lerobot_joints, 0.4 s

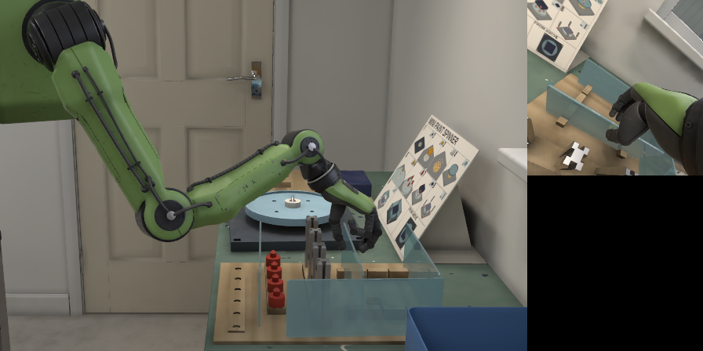R joints 18 16 97 -82 25, 572 -291 122, 0 0 -100, 90 -43 0, 24, tips 15 27 124, 23 67 126, 6 66 125, -10 40 66. Torso joints 760. Base. Camera -159 -1429 627, 41 87 -27, 91 -42 1
{"j1.pos": 18.5, "j2.pos": 15.5, "j3.pos": 96.9, "j4.pos": -81.7, "j5.pos": 25.1, "grip.pos": 25, "thumb_x.pos": 14.6, "thumb_y.pos": 27.3, "thumb_z.pos": 124.1, "index_x.pos": 23.4, "index_y.pos": 66.6, "index_z.pos": 125.8, "middle_x.pos": 6.1, "middle_y.pos": 66.1, "middle_z.pos": 125.4, "ring_x.pos": -9.9, "ring_y.pos": 40.3, "ring_z.pos": 66.1, "t1.pos": 760.0, "forward.pos": 0.0, "left.pos": 0.0, "turn_left.pos": 0.0}

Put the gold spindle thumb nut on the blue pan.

{"j1.pos": 17.7, "j2.pos": 15.2, "j3.pos": 94.5, "j4.pos": -78.6, "j5.pos": 25.1, "grip.pos": 25, "thumb_x.pos": 14.7, "thumb_y.pos": 27.0, "thumb_z.pos": 124.2, "index_x.pos": 23.4, "index_y.pos": 66.7, "index_z.pos": 125.8, "middle_x.pos": 6.2, "middle_y.pos": 66.5, "middle_z.pos": 125.3, "ring_x.pos": -9.9, "ring_y.pos": 40.7, "ring_z.pos": 66.0, "t1.pos": 760.0, "forward.pos": 0.0, "left.pos": 0.0, "turn_left.pos": 0.0}
